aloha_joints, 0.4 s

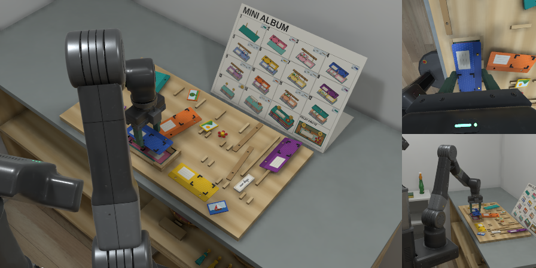R joints -27 32 96 0 52 136, 483 141 82, 0 0 -100, 94 -33 0, 59. Torso joints 415. Camera -380 -340 1145, 63 24 -74, 35 -94 0
[-0.468, 0.557, 1.674, 0.000, 0.904, 2.373, 0.54, 0.415]

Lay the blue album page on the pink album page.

[-0.468, 0.604, 1.696, 0.000, 0.836, 2.374, 0.46, 0.415]
